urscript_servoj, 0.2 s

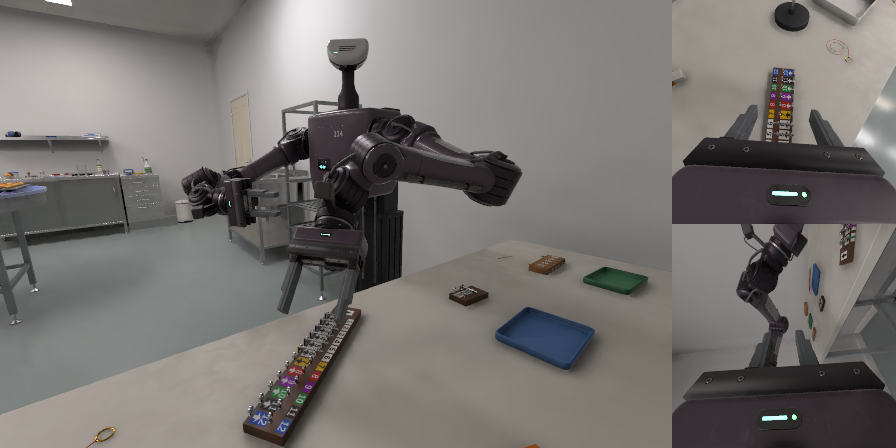R joints 58 25 -62 85 -45 45 138, 455 130 183, -34 94 0, -5 -2 -100, 32. L joints 35 66 -29 104 -62 -48 -61, 595 417 82, 65 28 -71, 40 -92 0, 75. Torso joints 680. Camera 849 722 295, -69 -69 -23, -70 71 -2
servoj([1.0050, 0.4375, -1.0807, 1.4829, -0.7938, 0.7847, 2.4037]) # right
rq_move(180) # right
servoj([0.6124, 1.1518, -0.5135, 1.8108, -1.0883, -0.8358, -1.0623]) # left
rq_move(81) # left
set_torso([0.680])

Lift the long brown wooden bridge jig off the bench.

rq_move(179) # right
servoj([0.5987, 1.1432, -0.5378, 1.7727, -1.0085, -0.8319, -1.1252]) # left
